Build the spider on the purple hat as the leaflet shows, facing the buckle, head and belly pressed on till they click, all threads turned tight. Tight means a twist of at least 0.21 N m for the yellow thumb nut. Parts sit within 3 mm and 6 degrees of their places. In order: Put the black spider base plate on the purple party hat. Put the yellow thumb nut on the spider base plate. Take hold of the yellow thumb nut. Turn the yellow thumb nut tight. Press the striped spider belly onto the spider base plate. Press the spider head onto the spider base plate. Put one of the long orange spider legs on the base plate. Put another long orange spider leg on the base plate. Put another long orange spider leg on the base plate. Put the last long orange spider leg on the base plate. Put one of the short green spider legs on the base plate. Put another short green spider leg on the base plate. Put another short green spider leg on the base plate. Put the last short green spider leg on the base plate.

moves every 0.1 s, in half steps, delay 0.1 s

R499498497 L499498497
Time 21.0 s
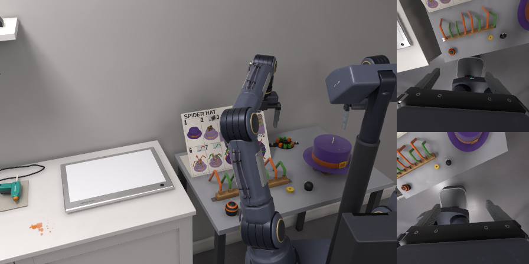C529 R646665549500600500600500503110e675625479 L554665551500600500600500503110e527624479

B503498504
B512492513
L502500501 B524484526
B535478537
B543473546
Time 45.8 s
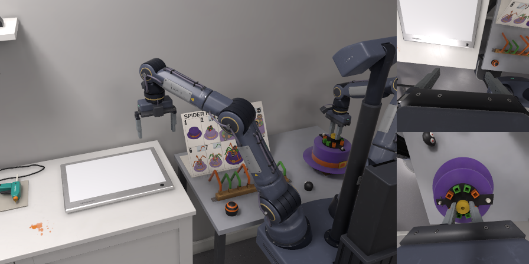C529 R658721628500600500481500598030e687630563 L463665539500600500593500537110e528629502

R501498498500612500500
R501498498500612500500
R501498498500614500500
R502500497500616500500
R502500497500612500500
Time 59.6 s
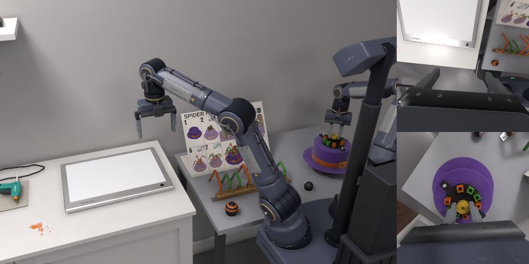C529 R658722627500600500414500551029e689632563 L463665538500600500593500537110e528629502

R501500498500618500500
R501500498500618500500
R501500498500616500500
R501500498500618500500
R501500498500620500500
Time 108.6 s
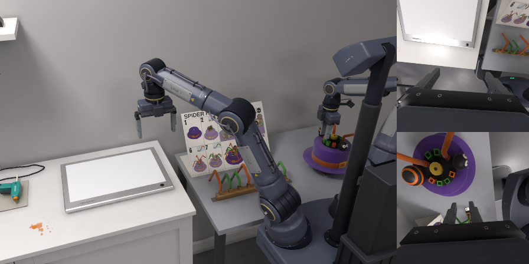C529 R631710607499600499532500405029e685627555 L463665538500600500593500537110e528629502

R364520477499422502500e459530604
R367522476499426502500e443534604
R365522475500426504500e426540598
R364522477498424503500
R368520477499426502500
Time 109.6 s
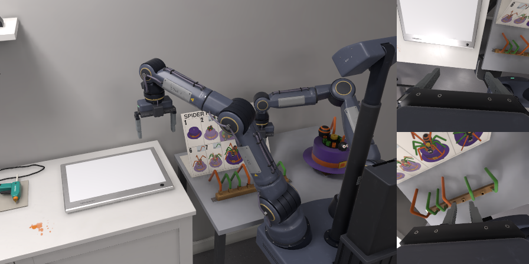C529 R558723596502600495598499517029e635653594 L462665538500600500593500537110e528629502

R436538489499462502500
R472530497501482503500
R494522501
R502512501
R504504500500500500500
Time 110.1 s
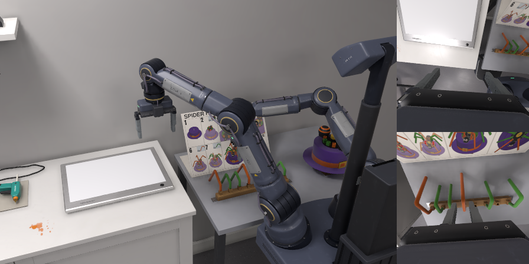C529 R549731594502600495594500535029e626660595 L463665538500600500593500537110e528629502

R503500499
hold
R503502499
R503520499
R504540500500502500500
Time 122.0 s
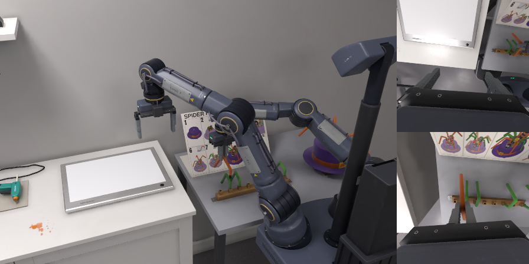C529 R532719585502600496581500558011e609662584 L462665538500600500593500537110e528629502

R628460520500432500500e617454554
R633470521500428500500e623460545
R633474521500428500500e623466536
R635476522500428500500e627474527
R635478522500430500500e627480515
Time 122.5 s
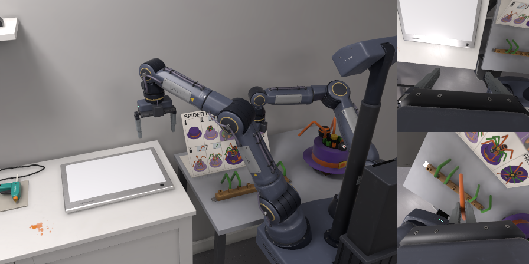C529 R567710591502600499529500596011e643651595 L463665538500600500593500537110e528629502

R633478521500430500500e627484503
R633478521500428500500e632486492
R631478520500430500500e626492482
R635478522500428500500e631498470
R633478521498428499500e627504461
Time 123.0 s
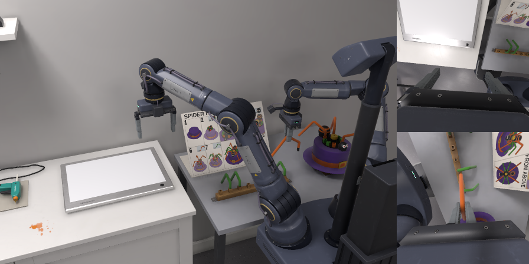C529 R602704596501600501465499594011e679647591 L463665538500600500593500537110e528629502

R633478521498428499500e622512455
R633478521497428501500e619528456
R636480520497428501500e612532447
R631486520498430499500e600526437
R621492518498436499500e581516430
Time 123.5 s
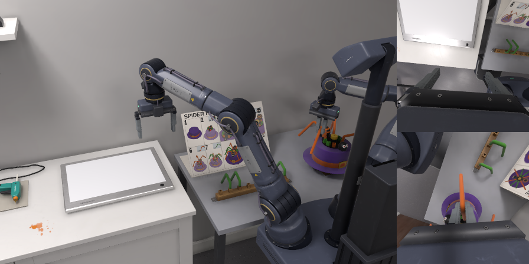C529 R637699602500600501414499552011e710653576 L463665539500600500593500537110e528629502

R593504513498450499500e558512440
R563516508500466500500e536510457
R535522505500482500500e519502474
R511520502500494500500e505494484
R501512498e499494494
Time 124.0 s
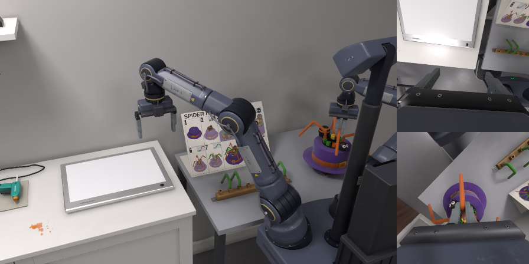C529 R652703604500600500404500526011e719654566 L463665539500600500593500537110e528629502

Re499498497
hold
hold
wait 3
R499500497
hold
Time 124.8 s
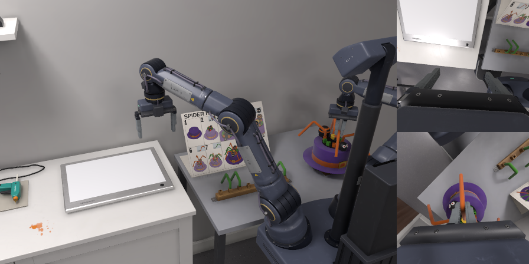C529 R652704604500600500404500527011e719654565 L463665539500600500593500537110e528629502

hold
hold
R501504498
R501512498
R501518498
R501520498
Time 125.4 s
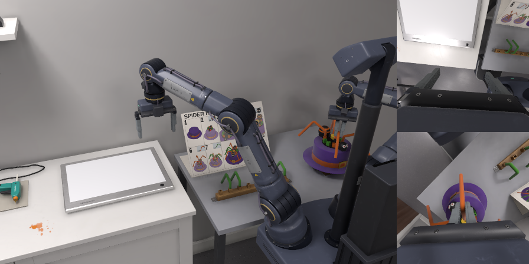C529 R652706604500600500404500527011e719655566 L463665539500600500593500537110e528629502

R501526498
R501530498
R500520500
hold
hold
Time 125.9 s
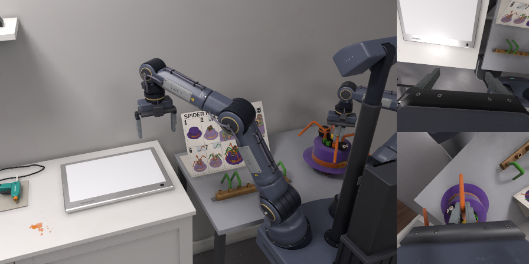C529 R651712604500600500404500527011e720656567 L463665538500600500593500537110e528629502

R501500498500500500515
hold
hold
hold
R501500498
hold
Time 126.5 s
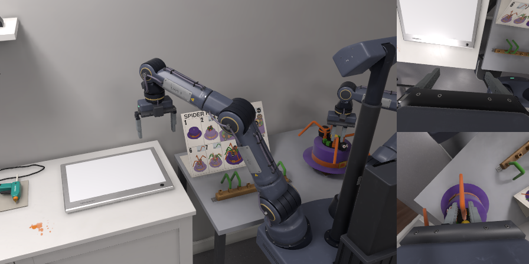C529 R651712604500600500404500527026e720656567 L463665539500600500593500537110e528629502

R501496498
R501482498
R498466499502502501500
R487454499502518501500
R471456498500538500503
R446476500501564498500
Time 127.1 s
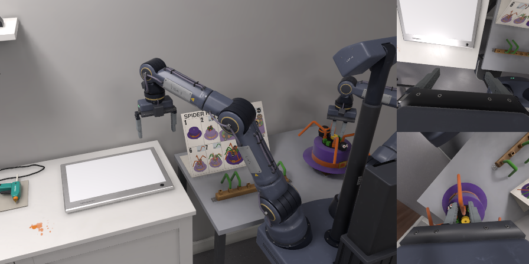C529 R648703604500600500408500540026e716650565 L463665538500600500593500537110e528629502

R429498501501586498500
R425514500503596499500e420442507
R425524500503598499500e430470530
R422530501503598499500e436492550
R422532501500596500500e439504561
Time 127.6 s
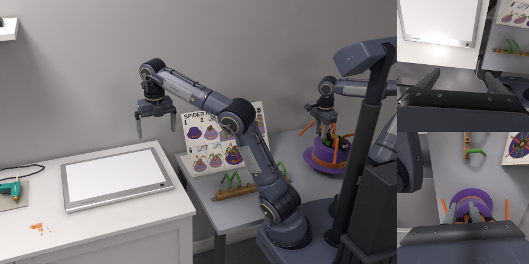C529 R628707605503600501472500596029e696638571 L463665538500600500593500537110e528629502

R423534499500598500500e438510563
R423536499501600498500e433514560
R421538498501600498500e429516555
R421538498500600500500e428516547
R423546499500598500500
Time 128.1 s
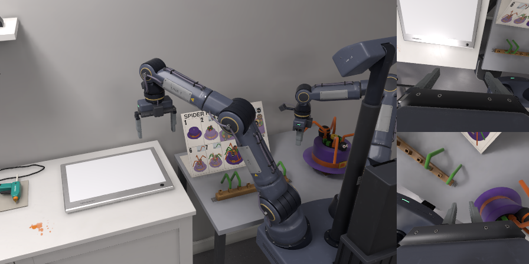C529 R606717605504600497559500580029e678642586 L463665539500600500593500537110e528629502

R427556500498592499500
R444564499500572500500
R463566499499550502500
R483550497499526502500
R496530500
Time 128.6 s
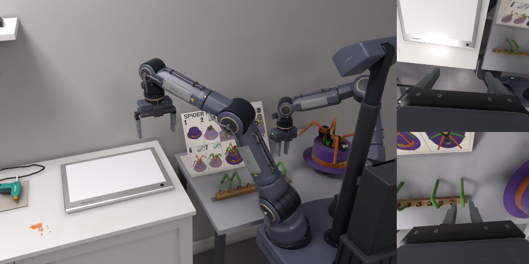C529 R593733606502600494594500535029e663647594 L463665539500600500593500537110e528629502

R503514499
hold
R503498499
hold
R501502498
R503520499e500514512
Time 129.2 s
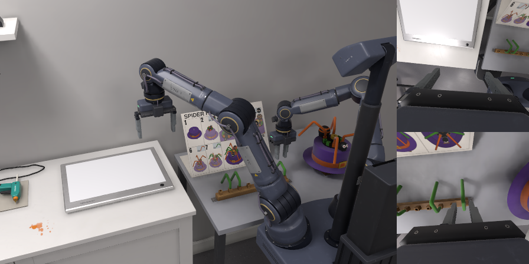C529 R593735606502600494594500535029e663648594 L463665538500600500593500537110e528629502

R506540499e496520518
R506546499e494520517
R504540498502500501471
R501522498
R501506498
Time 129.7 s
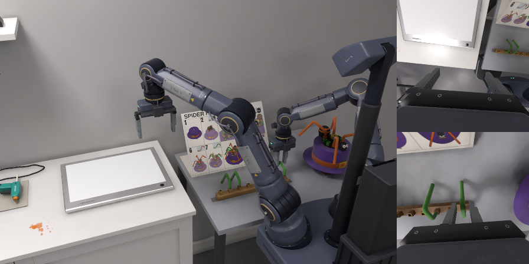C529 R593745606502600495594500535029e662652598 L463665538500600500593500537110e528629502

hold
hold
hold
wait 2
R503474499
R502446501
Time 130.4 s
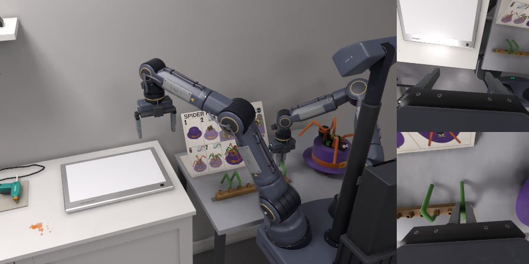C529 R593745606502600495594500535011e662651597 L463665538500600500593500537110e528629502

R503416502
R508396502500502500500e523468470
R521380508500508500500
R535372515500516500500
R555374522500524500500
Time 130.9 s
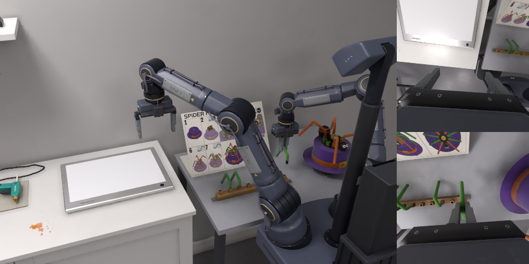C529 R596719607501600495595500531011e670640586 L463665538500600500593500537110e528629502

R572386528500532500500
R593408536501540498500e551472444
R609424544501548498500e551476444
R621446551501554498500e546480444
R625464553503556499500e537484448
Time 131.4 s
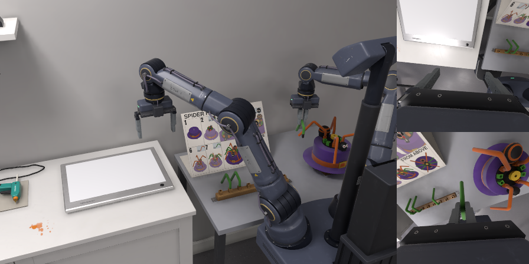C529 R619693617499600496600500495011e683632570 L463665538500600500593500537110e528629502

R628474555503556499500
R629480554503556499500
R627490553502556497500
R627504553502556497500
R619532550502554497500
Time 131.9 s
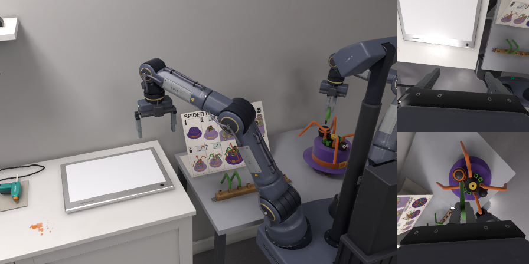C529 R653688632499600498584500445011e689631562 L463665538500600500593500537110e528629502

R606558545502548497500
R571580530503532499500
R538588514503516499500e517514515
R515566502
R503536499
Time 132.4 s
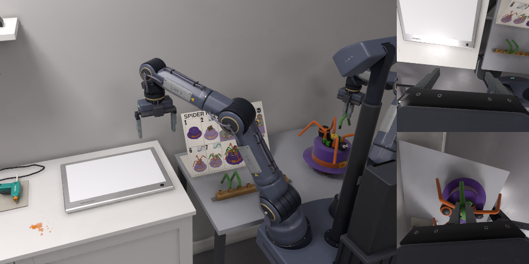C529 R673706640500600500563500422011e692634565 L463665539500600500593500537110e528629502

R498512499
hold
hold
R501506498
R502512497
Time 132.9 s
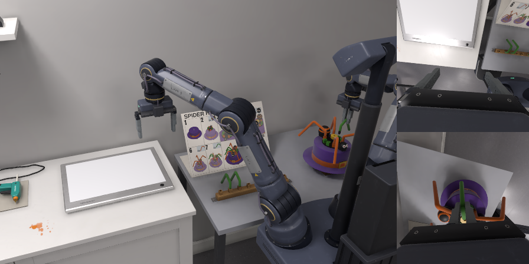C529 R673709640500600500563500422011e693634566 L463665538500600500593500537110e528629502

R502518497500502500500
R501520498
R501526498
R501530498
R501518498
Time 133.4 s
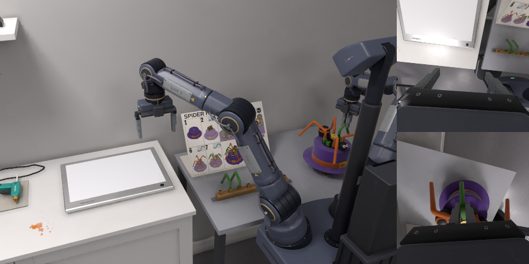C529 R673716640500600500562500422011e693635567 L463665539500600500593500537110e528629502

R501506498
hold
hold
R501502498500500500515
hold
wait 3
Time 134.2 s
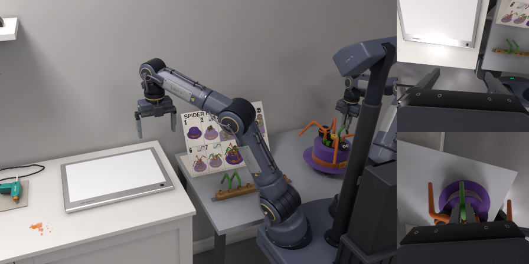C529 R674716640500600500562500422020e693635568 L463665539500600500593500537110e528629502

hold
hold
hold
R499488497
R501472498
R488458493500494500500
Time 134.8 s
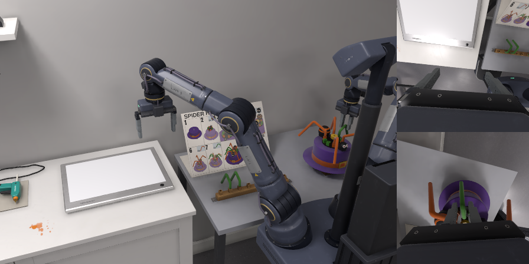C529 R674714640500600500562500422026e693635567 L463665539500600500593500537110e528629502

R466452483500486500500
R435460472499478502503
R404480457499466502500
R385500450499460502500
R380510447497458501500e487504518
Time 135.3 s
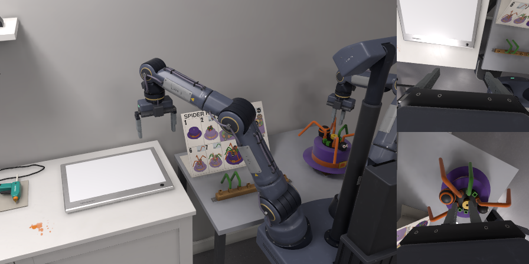C529 R654707632499600499579500439029e689632564 L463665538500600500593500537110e528629502

R379516449497456501500e486510531
R382520448499456502500e479512538
R382522448499458502500
R382524448499458502500
R383524449496458502500
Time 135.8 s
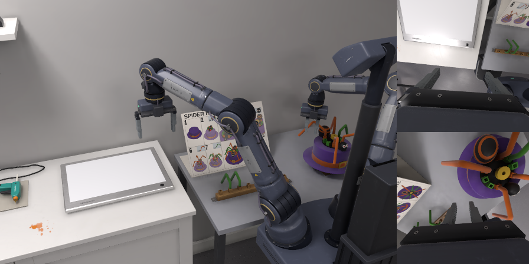C529 R621712619500600498597500475029e682635575 L463665538500600500593500537110e528629502

R382522448496458502500
R382524448499458502500e432530561
R386526449499458502500e422534558
R385532450499458502500e411538553
R387542451499460502500e401544547
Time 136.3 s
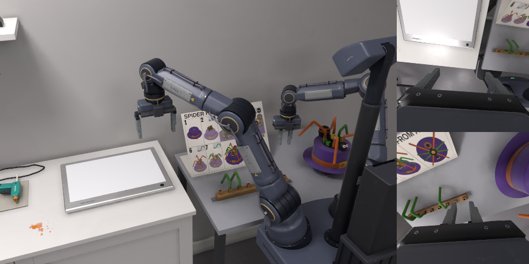C529 R589720605501600495599500515029e662643590 L463665538500600500593500537110e528629502

R404552457499466502500
R432558470499474502500
R461552483500484500500
R486538492
R499520497
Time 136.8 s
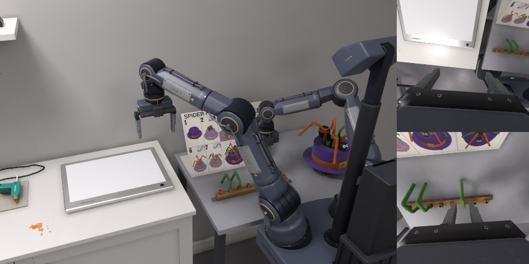C529 R572734598503600495594499535029e645652597 L462665538500600500593500537110e528629502

hold
hold
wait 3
R504498500
hold
hold
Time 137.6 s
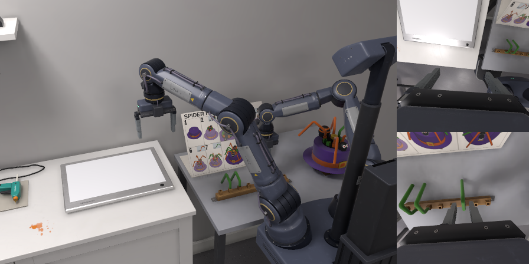C529 R572735598502600495594500535029e645652597 L462665538500600500593500537110e528629502

hold
R504522498
R504546498
R504552498e492526516
R502544497499500502471
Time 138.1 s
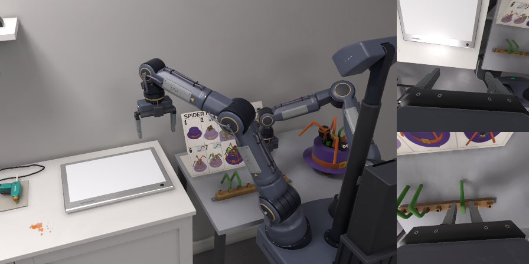C529 R572742598502600495594500535029e644655599 L462665538500600500593500537110e528629502

R502524497
hold
R503498499
hold
hold
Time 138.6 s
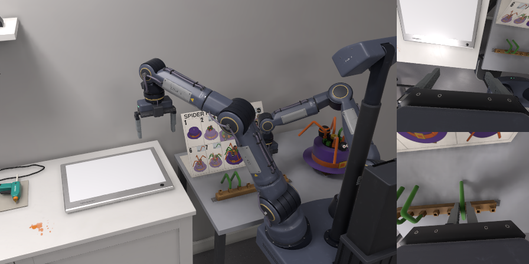C529 R572746598502600494594500535011e644657600 L462665538500600500593500537110e528629502

hold
hold
R502474501
R505450503500502500500
R522442506502510501500
R545442511503522499500
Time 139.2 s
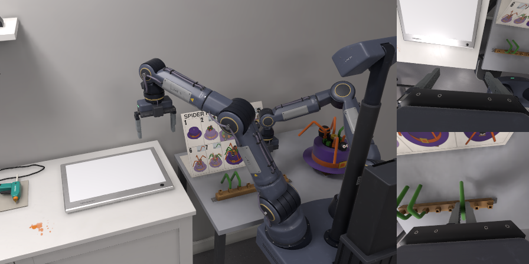C529 R574737599501600495595500532011e647652597 L462665538500600500593500537110e528629502

R575440520501538498500
R600436529500550500500e594450462
R610438531502554501500e600452452
R617438532503558499500
R615442531501558498500
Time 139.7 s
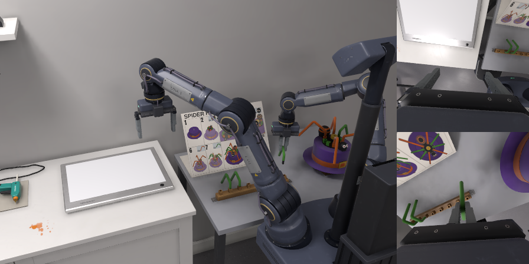C529 R599721606499600497599501487011e671639584 L463665538500600500593500537110e528629502

R616444534500558500500
R616444534501558498500
R616442534501558498500
R614442533501558498500
R614444533501558498500
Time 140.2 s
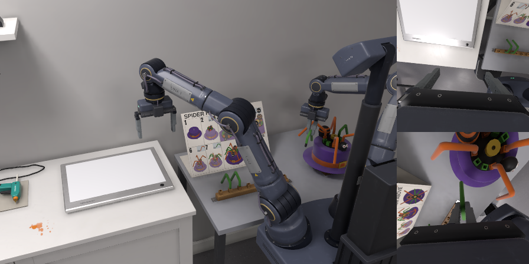C529 R630705615498600498578501437011e685629561 L463665538500600500593500537110e528629502

R618444533501560498500
R618446533499560497500
R618454533499560497500
R620468534502560497500
R617498532502558497500
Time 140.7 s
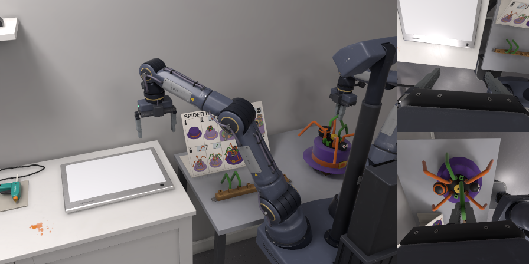C529 R662693624499600500531500405011e688626550 L463665539500600500593500537110e528629502

R601532527499550497500
R568562519499534497500
R532576508501516498500
R511558502
R503534499
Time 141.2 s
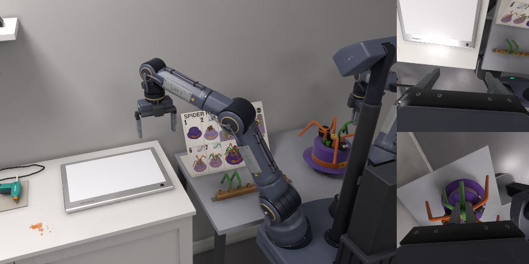C529 R678707629500600500505500400011e689628554 L463665539500600500593500537110e528629502

R501514498
hold
hold
R499498497
hold
hold
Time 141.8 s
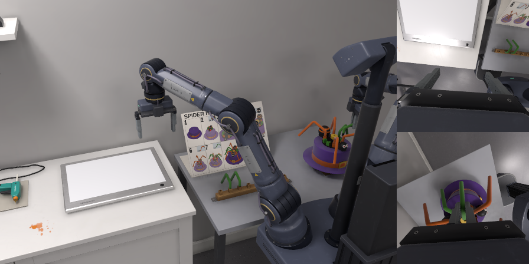C529 R678709629500600500505500400011e689628554 L463665539500600500593500537110e528629502

hold
R499500497
hold
R499498497
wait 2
R503504499
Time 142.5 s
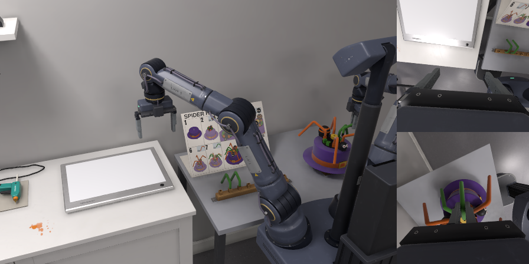C529 R677709628500600500505500400011e689628554 L463665538500600500593500537110e528629502

R503510499
R503518499e509506505
R503522499
R501526498
R499528497
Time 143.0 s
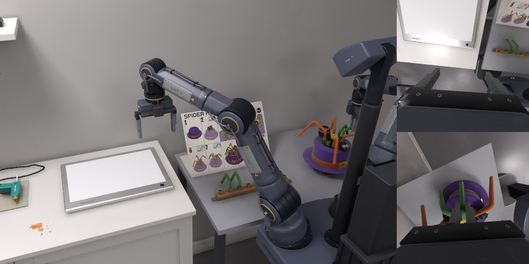C529 R678714629500600500505500400011e690629556 L463665538500600500593500537110e528629502

R501520498
hold
hold
R501500498500500500515
hold
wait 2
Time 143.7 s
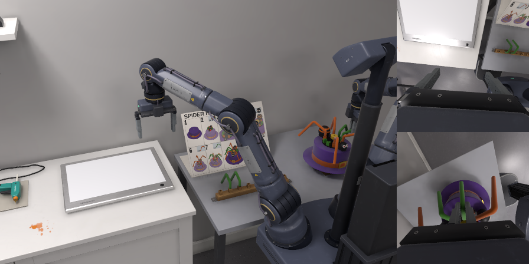C529 R678716628500600500505500400012e691629557 L463665539500600500593500537110e528629502

hold
hold
R501496498
R501482498
R497464498
R476452490500492500500
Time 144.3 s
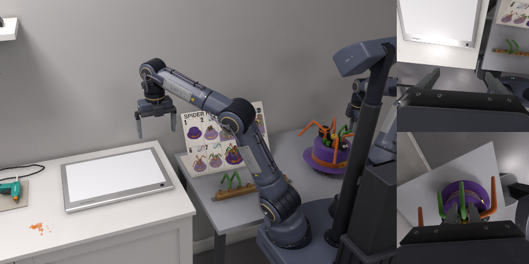C529 R678714628500600500505500400026e690629555 L463665539500600500593500537110e528629502

R448452482500480500503
R414470473500466500500
R385492462499454502500
R375506458499450502500
R374514460501450503500
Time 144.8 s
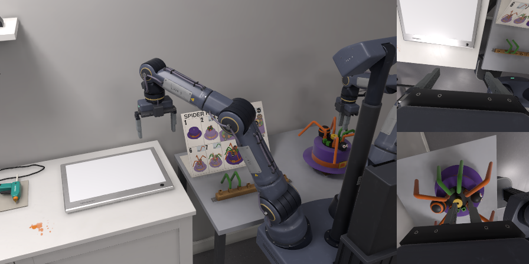C529 R656707622500600499533500406029e688627554 L463665538500600500593500537110e528629502

R371520458501448503500
R373522459499450502500e485516559
R373522459498450503500e476522572
R373524459498450503500
R375522458499450502500
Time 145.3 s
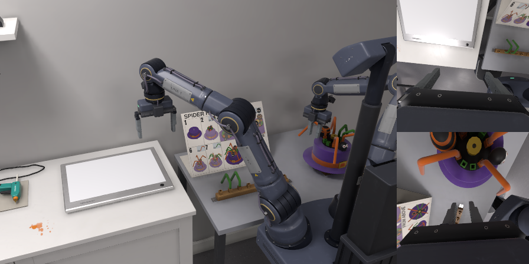C529 R621712611499600498573500432029e681632570 L463665539500600500593500537110e528629502

R375522458499450502500
R375522458499452502500
R375522458499452502500e411542568
R374522460498450503500
R376524461498450503500
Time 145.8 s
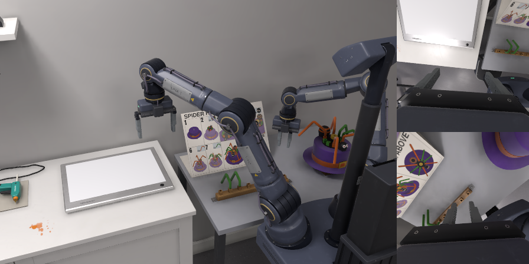C529 R586719600500600496596499472029e658642589 L463665538500600500593500537110e528629502

R375524458499450502500
R377524459499450502500e382554519
R377528459499450502500e379560510
R382534463499454502500e381562495
R410536470499464502500e406554489
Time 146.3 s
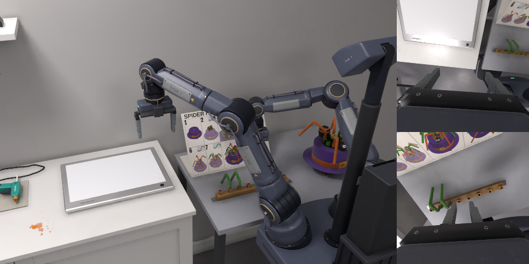C529 R552726590502600494598500519029e625657593 L462665538500600500593500537110e528629502

R439538481501474503500
R470530491501486503500
R492524498
hold
hold
